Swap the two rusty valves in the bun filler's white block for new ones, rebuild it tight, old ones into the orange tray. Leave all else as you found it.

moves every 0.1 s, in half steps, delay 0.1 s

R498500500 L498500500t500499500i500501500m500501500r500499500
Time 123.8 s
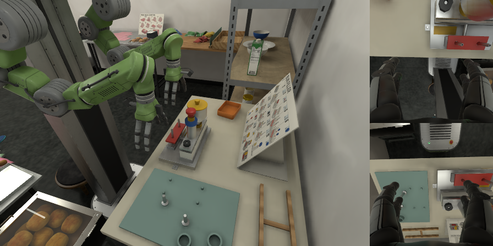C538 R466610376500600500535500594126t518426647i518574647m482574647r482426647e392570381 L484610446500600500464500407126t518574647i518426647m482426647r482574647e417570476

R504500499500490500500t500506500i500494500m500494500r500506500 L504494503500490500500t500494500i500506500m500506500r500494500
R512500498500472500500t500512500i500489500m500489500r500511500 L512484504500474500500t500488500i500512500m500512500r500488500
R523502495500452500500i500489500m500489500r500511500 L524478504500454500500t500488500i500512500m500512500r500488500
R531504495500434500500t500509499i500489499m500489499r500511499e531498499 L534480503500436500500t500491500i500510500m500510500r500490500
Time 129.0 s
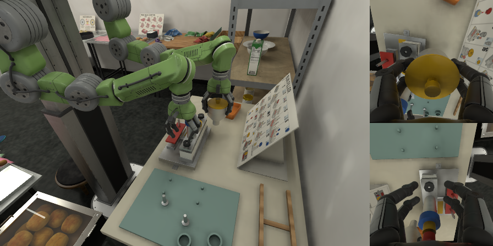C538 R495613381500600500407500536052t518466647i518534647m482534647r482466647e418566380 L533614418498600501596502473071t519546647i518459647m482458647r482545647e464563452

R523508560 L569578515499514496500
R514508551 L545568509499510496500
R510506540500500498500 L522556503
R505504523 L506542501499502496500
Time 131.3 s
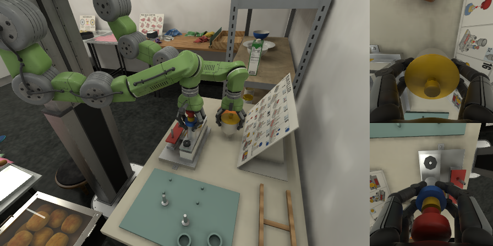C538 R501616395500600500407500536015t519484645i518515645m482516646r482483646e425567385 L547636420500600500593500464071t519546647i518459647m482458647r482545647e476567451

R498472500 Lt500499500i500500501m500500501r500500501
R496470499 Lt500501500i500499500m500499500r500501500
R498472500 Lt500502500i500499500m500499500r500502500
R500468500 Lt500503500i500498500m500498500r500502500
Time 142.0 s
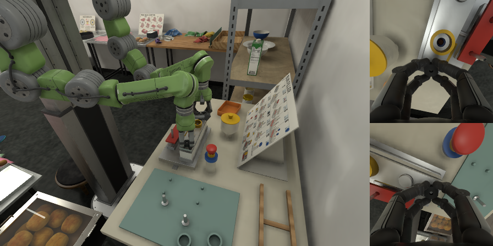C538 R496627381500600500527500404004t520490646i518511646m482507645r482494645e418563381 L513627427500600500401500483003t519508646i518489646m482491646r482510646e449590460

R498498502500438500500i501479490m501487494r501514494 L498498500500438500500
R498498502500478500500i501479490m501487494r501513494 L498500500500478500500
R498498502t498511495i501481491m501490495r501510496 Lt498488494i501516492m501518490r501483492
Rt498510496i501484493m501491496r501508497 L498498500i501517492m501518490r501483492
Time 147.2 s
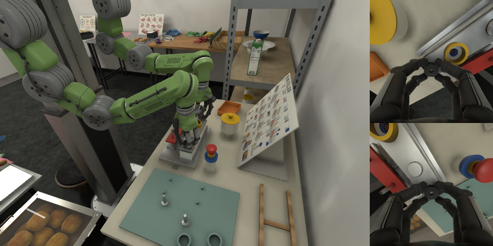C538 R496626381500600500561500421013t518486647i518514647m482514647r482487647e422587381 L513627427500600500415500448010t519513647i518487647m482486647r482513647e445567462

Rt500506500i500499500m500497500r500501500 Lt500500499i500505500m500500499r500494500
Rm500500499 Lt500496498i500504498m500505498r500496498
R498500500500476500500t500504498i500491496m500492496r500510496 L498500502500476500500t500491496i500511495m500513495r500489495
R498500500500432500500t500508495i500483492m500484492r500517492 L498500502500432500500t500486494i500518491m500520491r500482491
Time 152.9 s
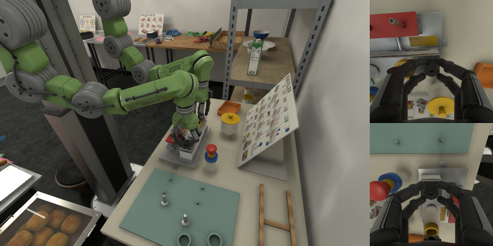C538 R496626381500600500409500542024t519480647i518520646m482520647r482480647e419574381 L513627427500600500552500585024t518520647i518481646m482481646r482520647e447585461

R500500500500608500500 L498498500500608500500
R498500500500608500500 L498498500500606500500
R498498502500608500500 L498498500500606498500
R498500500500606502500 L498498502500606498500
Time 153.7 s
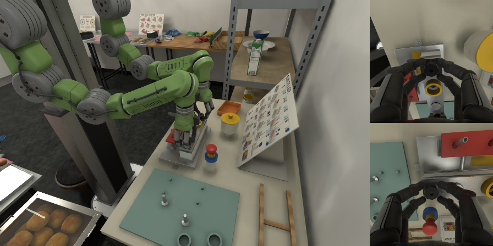C538 R496626381500600500556500583024t519480647i518520646m482520647r482480647e421581381 L513627427500600500577500436024t518520647i518481646m482481646r482520647e446578462

R498500500500606500500 L498498500498608500500
R498500500500608500500 L498498500498608500500
R498498502500608500500e504510501 L498498500500606500500e498468502
R498498500500608500500 L496500501500606500500
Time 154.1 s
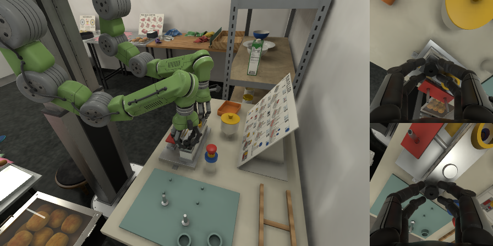C538 R496626381500600500596500527024t518480647i518520646m482520647r482480647e421583381 L514626427500600500516500401024t518520647i518481646m482481646r482519646e446575462

R498498500500606500500 L496498499500608498500
R498498500500606500500 L498500500500608498500
R498498500498608500500 L500498500500606500500
R498500500498600500500 L498498502500598500500
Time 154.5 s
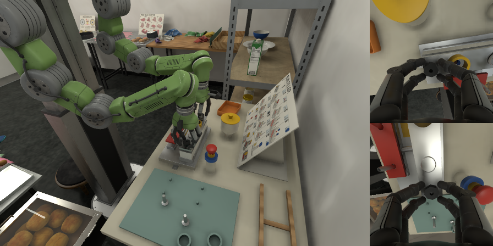C538 R496626381500600500586500449024t518480647i518520646m482520647r482480647e422585381 L513627427500600500440500420024t518520647i518481646m482481646r482520646e445570462

R498498502500562498500 L498498502498562500500
L498498500500522500500
R498498500500502500500 L498498500500504500500
R498500500
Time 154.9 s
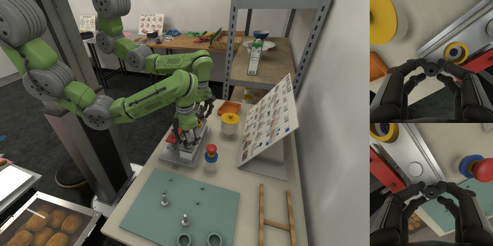C538 R496626382500600500561500421024t518480647i518520646m482520647r482480647e422587381 L513627427500600500415500448024t518520647i518481646m482481646r482520646e445568462

hold
Rt500503500i500498500m500497500r500503500 Lt500497500i500502500m500502500r500498500
R498498500t500505500i500495500m500495500r500505500 Lt500495500i500504500m500504500r500496500
Rt500505500m500495500 Lr500495500
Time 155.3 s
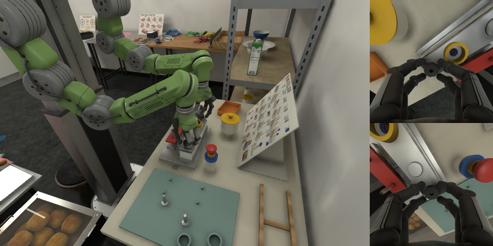C538 R496626381500600500561500421022t518482647i518519646m482519647r482481647e422587381 L513627427500600500414500448022t518518647i518481646m482482646r482519646e445568462

Rt500505500i500495500m500495500r500505500 Lt500495500i500504500m500504500r500495500
R498498500t500505500i500495500m500495500r500505500 Lt500495500i500504500m500504500r500495500
Rt500505500i500495500m500495500r500505500 Lt500495500i500504500m500504500r500495500
Rt500499500i500495500m500499500r500505500 L498498500t500495500i500505500m500504500r500495500
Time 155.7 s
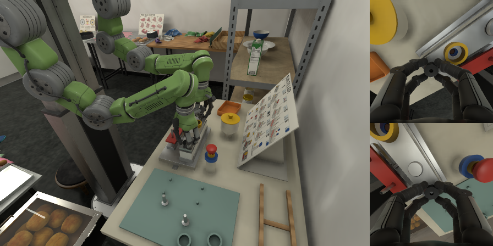C538 R496626381500600500561500421011t519487647i518514647m482514647r482487647e422587381 L513627427500600500415500448011t518512647i518485647m482486646r482514647e445568462

Rt500499499i500499500r500505500 Lt501500500i500499500m500505500r500501500
Rt500502499i500499499m500498499r500501499 Lt500498499i500504499m500504499r500496499
Rt500509497i500492496m500490496r500507496 Lt500493496i500511495m500511495r500488494
Rt500513496i500486494m500484494r500512494 Lt500490495i500515493m500513493r500484493
Ri500485494m500484494r500513494 Lt500491496i500513494
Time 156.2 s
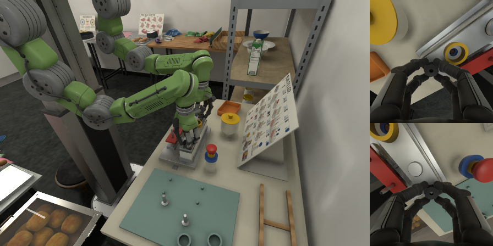C538 R496626381500600500561500421009t519488647i518512646m482513647r482490646e422587381 L513627427500600500415500448007t519510646i518487646m482489647r482512647e445568462

Rm500486494 Li500512495m500511495
Rr500512495
Rt499507497 L496494499t499492497i500512495m500512495r500488495
R498496502
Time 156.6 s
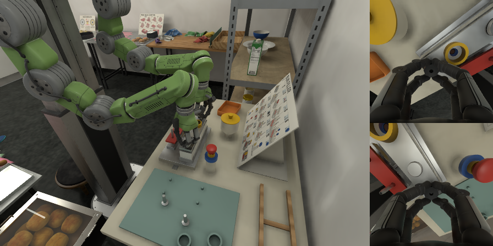C538 R496626381500600500561500421001t519493646i518509646m482508645r482492645e422587381 L513627427500600500415500448001t519507645i518491645m482491645r482509645e445568462

Lr500488495
Lt499492496i500513494m500513494r500487494
R498496502500492500500t499507497i500487495m500488495r500512495 L498496500500492500500
R498496502500454500500 L498496500500454500500t499491496i500514494m500514494r500486494
R498496502500414500500t499509496i500485494m500486494r500514494 L498494500500412500500i500515494m500515493
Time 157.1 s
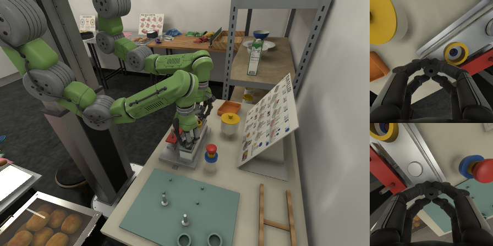C538 R496626381500600500563500422000t519493646i518509646m482508645r482492645e422587381 L513627427500600500416500446000t519507645i518491645m482491645r482508645e445568462

R496496501500394500500t499510495i500483492m500484492r500516492 L498496500500394500500t499490495i500516493m500516492r500484493
R496496501500392500500t499512494i500481491m500482491r500519491 L498496500500392500500t499489495i500517492m500518492r500483492
R498496502500392500500 L498496502500392500500
R498496502502390500500 L498496502500390500500
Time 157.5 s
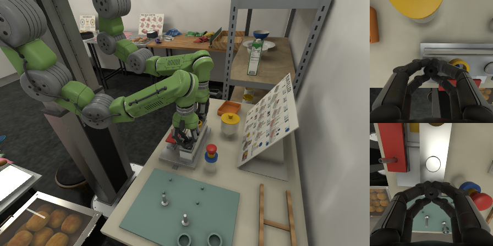C538 R496626381500600499598500483000t519494645i518509646m482508646r482492646e422585381 L513627427500600500472499404000t519506645i518491645m482491645r482507645e445572462

R496496501502390500500 L496496499502390500500
R496496501500390500500 L496496499502390500500
R496496501500390500500 L496496499500390500500
R496496501500392500500 L496496501500392498500
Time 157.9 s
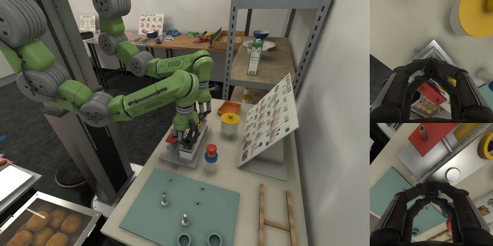C538 R496626381500600500573500569000t520494645i518508646m482507645r482492646e421582381 L513627427500600500561500421000t519506645i518491645m482492646r482507645e445576462

R496496499500392500500 L496496501500392500500
R496496499500390500500 L496496499500390500500
R496496499500390500500 L496496499500390500500
R496498499500390500500 L496496499500390500500
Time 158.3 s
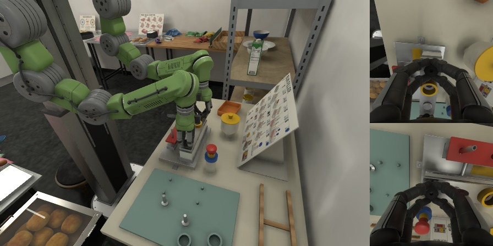C538 R496626381500600500509500600000t520494645i518508646m482507645r482492646e420580381 L513627427500600500598500480000t519506646i518492645m482492646r482507645e446579462

R496498499500392500500 L496496499500392500500
R496496499500392500500 L496496499500392500500
R496496499500390500500e498480500 L498496500500390502500
R496498499500390500500 L498496500500390502500
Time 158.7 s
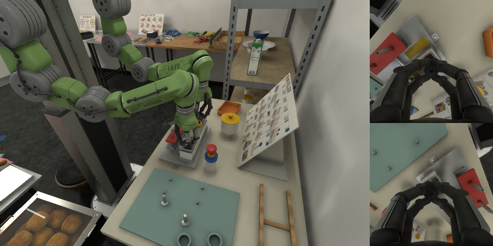C538 R496626381500600500426500568000t520494645i518508646m482507645r482492646e420576381 L513627427500600500575500566000t519507646i518492645m482492646r482507645e447582462

R496498499500390500500 L496496499500390500500
R496498499500392500500 L496498499500392500500
R498498500500392500500 L496498499500392500500
R498498500500390500500 L496496499500390500500
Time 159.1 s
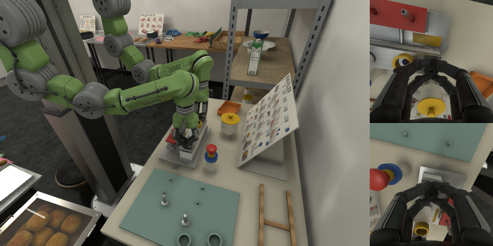C538 R496626381500600500400500492000t520494645i518508646m482507645r482492646e419573381 L513626427500600500502500600000t519506646i518492645m482492646r482507645e447585461

R498498500502390500500 L496498499500390500500
R498498500502390500500 L496498499500390500500
R498498500500390498500 L496498499500390500500
R498498500500390498500 L496498499500392500500
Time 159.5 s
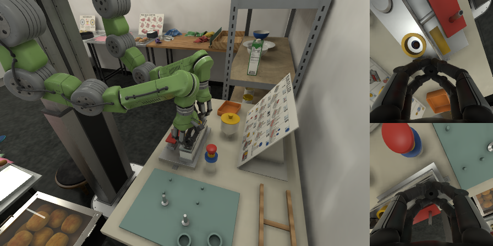C538 R496626381499600500431500428000t520495645i518508646m482507645r482492646e419571381 L513626427500600500435500576000t519506645i518492645m482492646r482507645e448587461

R498498502500392500500 L496498499500392500500
R498498502500392500500 L498498500500390500500
R498498502500390500500e500478500 L498498500498390500500
R496498501500398500500 L498498500498398500500
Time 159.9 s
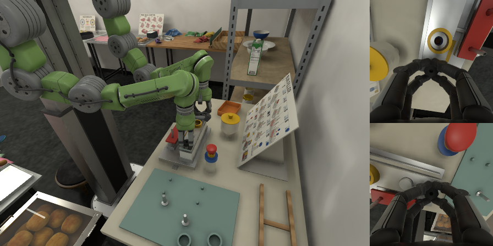C538 R496626381500600500516500401000t520495645i518508646m482507645r482492646e419566381 L513626427500600500400500494000t519506645i518492645m482492646r482507645e449590460

R496498501502436500500 L498498500500438500500
L498498500500478500500
hold
R498498502500500500500
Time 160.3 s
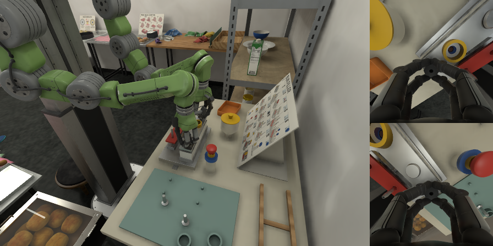C538 R496626381500600500552500415000t520495645i518508646m482507645r482493646e419565381 L513626427500600500410500457000t519506645i518492645m482492646r482507645e449591460

hold
hold
R496498501500502500500t499510495 Li500517492
R496498501500506500500t499504497i500488494m500490495r500511494 L498498500500504500500t499494496i500511495m500511494r500490494
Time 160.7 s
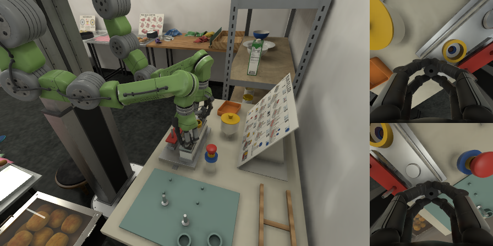C538 R496626381500600500553500415000t520495645i518508646m482507645r482493646e419565381 L513626427500600500410500457000t519506645i518492645m482492646r482507645e449591460

R498498502500516500500t499494500i500501498m500503499r500498499 L498498500500514500500t499505500i500498499m500498499r500502499
R498498502500530500500t499487502i500510501m500511501r500489501 L498498500500530500500t499512501i500490501m500489501r500511501
R496498501500562500500t499486502i500512501m500512501r500487501 L496498499500562500500t499513501i500489501m500488501r500512501
R498498500500592500500t499487502i500513502m500512502r500487502 L498496500500592498500t499512502i500489502m500487502r500512502
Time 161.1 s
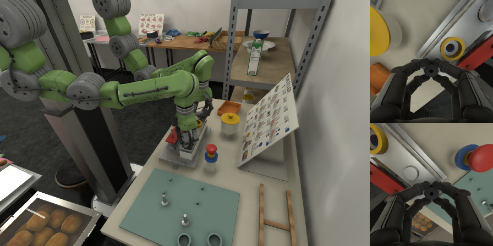C538 R496626382500600500538500407009t519487646i518512646m482512645r482488646e419565381 L513626427500600500404500473010t519513646i518487645m482488645r482512645e449590460

R498500498500606500500t499495501i500510501 L498498500500604500500t500505501m500491501r500506501
R498498500500608500500t499500500i500503500m500502500r500498500 L498500500500606500500t500501500i500498500m500498500r500501500
R498498500500608500500t500502500i500499500m500499500r500501500 L498500502500608500500t500499500i500501500m500501500r500499500
R498498500498606500500 L498498502500608500500t500498500
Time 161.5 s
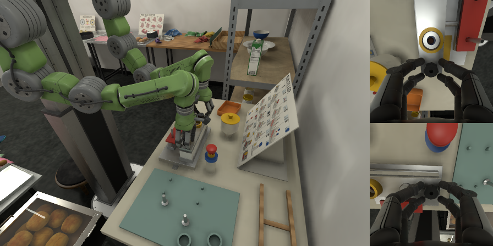C538 R496626381500600500461500408027t518479647i518522647m482521647r482479647e419569381 L513626427500600500412500548026t518521647i518479647m482478647r482520647e448589460

R498498502498606500500 L498498502500608500500t500499500m500502500
R498500502500608500500i500498500 L498498500500606500500
R498500500500608500500 L498498500500606500500
R498498500500606500500i500499500 L498500500500608500500
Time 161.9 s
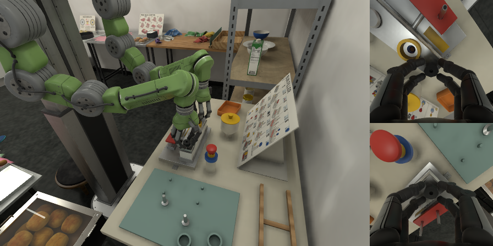C538 R496626382500600500406500465024t518480647i518520647m482520647r482480647e419572381 L513626427500600500474500597023t518520647i518481646m482480647r482520647e448586461

R498498500500606500500 L498500500500608500500
R498500500500608500500 L498498502500606498500
R498500500498608500500 L498498500498606498500
R498498502498608500500 L498498500500608500500
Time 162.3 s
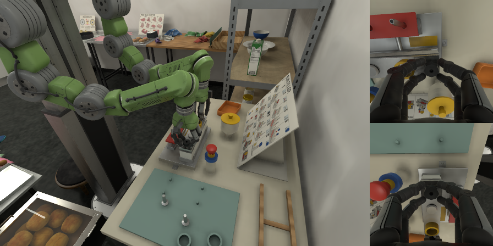C538 R496626381500600500410500543023t518480647i518519647m482520647r482480647e420576381 L513626427500600500552500585023t518520647i518481647m482480647r482520647e447584461

R498498502500606500500 L498498500500608500500
R498498500500606500500e504506499 L498498500500606500500
R498500500500608500500 L498500502500606500500
R498500500500608500500 L498498500500608498500
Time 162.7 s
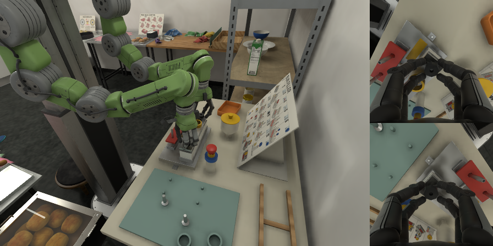C538 R496626381500600500469500595023t518480647i518519647m482520647r482480647e420578381 L513626427500600500598500521023t518520647i518481647m482481647r482520647e447581461

R496500499500606500500 L498498500500608498500
R498498500500606500500 L498498500500606500500
R498498500500608500500 L498498502500606500500
R498498500500608500500 L498498502500608500500
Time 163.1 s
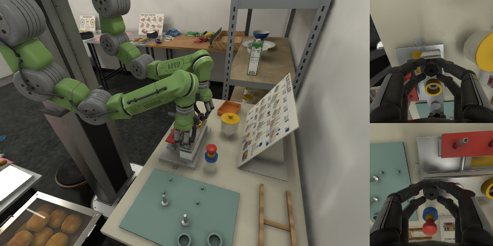C538 R496626381500600500556500583023t518480647i518519647m482520647r482480647e421582381 L513626427500600500577500436023t518520647i518481647m482481647r482520647e446577462

R498500500500608500500 L498498500500608500500
R500500502500606500500 L498500500500606500500
R498498502500606500500 L496500499498608500500
R498498500498606498500 L496498499498608500500
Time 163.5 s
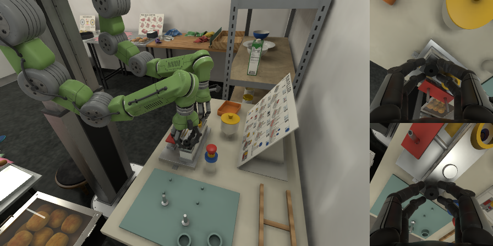C538 R496626382500600500599500517023t518480647i518519647m482520647r482480647e422584381 L513626427500600500506500400023t518520647i518481647m482481647r482519646e445574462

R498498500498608500500 L498498502500606498500
R498498500500608500500 L498498502500606498500
R498498500500608500500e502508498 L498498500500608500500e500472500
R498500500500600500500 L498498500500600500500
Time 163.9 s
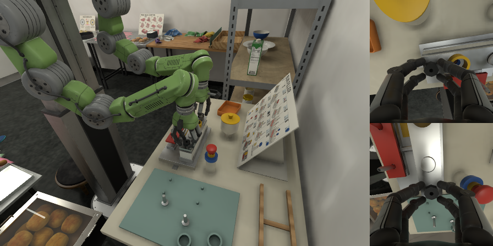C538 R496626381500600500586500449023t518480647i518519647m482520647r482480647e422586381 L513626427500600500440500420023t518520647i518481647m482481647r482519647e445572462

R498498500500562498500 L498498500500562500500
L498500500500522500500
R498498500500502500500
hold
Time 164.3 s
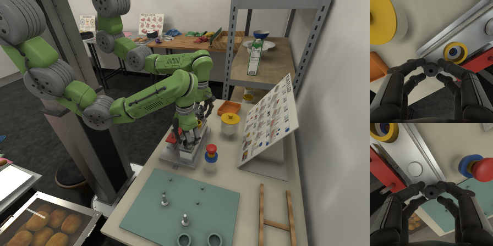C538 R496626381500600500561500421023t518480647i518519647m482520647r482480647e422587381 L513626427500600500414500448023t518520647i518481647m482481647r482519647e445568462

hold
Rt500504500i500497500m500497500r500503500 Lt500497500i500503500m500503500r500497500
R498498502t500506500i500494500m500495500r500505500 Lt500495500i500505500m500505500r500495500
Rm500495500r500505500 L498496502t500495500
Rt500506500i500494500m500494500r500505500 Lt500495500i500505500m500505500r500495500
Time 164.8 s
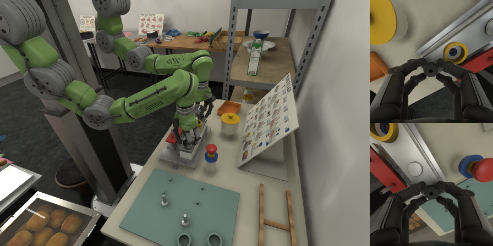C538 R496626381500600500561500421018t518483647i518517647m482518647r482482647e422587381 L513626427500600500415500448019t518517647i518483647m482483647r482517647e445568462

Rt500506500i500494500m500494500r500505500 Lt500495500i500505500m500505500r500495500
R498498500t500506500i500494500m500494500r500505500 Lt500495500i500501500m500505500r500495500
Rt500500499i500499499m500499499r500506499 L498500500t500497500m500505500r500495500
Rt500500499m500500499r500506500 Lt500499499i500502499m500501499r500499499
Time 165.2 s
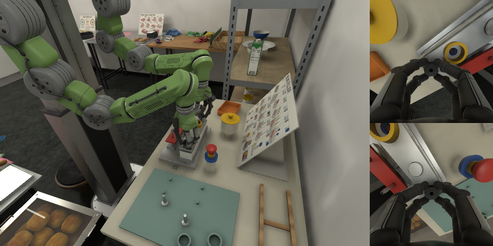C538 R496626381500600500561500421008t518488648i518512648m482513648r482488647e422587381 L513626427500600500415500448010t518512647i518486647m482488647r482513647e445568462

Rt500507497i500493497m500492497r500505498 Lt500494497i500511496m500508496r500492496
Rt500512496i500484494m500484494r500510495 Lt500490495i500517493m500514493r500486493
Rt500513495i500482493m500482493r500512493
Rr500512494 L498496500m500512495
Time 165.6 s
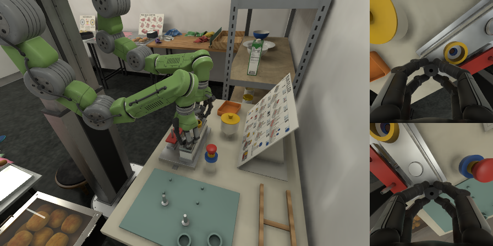C538 R496626381500600500561500421006t519490647i518511647m482512647r482490647e422587381 L513626427500600500415500448007t519510646i518487646m482490646r482510646e445568462

R496496501r500513494 Lr500490496
Rt499509496i500484493m500483493r500515493 Lt500490496i500516493m500512495r500488495
Rt499510495i500482491m500481491r500517492 Lt500488495i500518492m500514494r500486494
Rt499512494i500480490m500480490r500519491 Lt499487494i500520491m500516492r500484492
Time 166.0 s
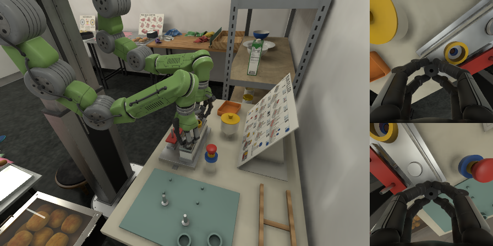C538 R496626381500600500561500421000t520494645i518508646m482510646r482490646e422587381 L513626427500600500415500448006t519510646i518488646m482492645r482509645e445568463

R496496501500494500500 L498496500500492500500t499490496i500517493m500513494r500488495
R496494501500458500500 L498496500500456500500t499493497i500513495m500511495r500489495
R496494501500418500500 L498496500500416500500i500512495
R496496501500398500500 L496496499500398500500t499491496i500513494m500512495r500488495
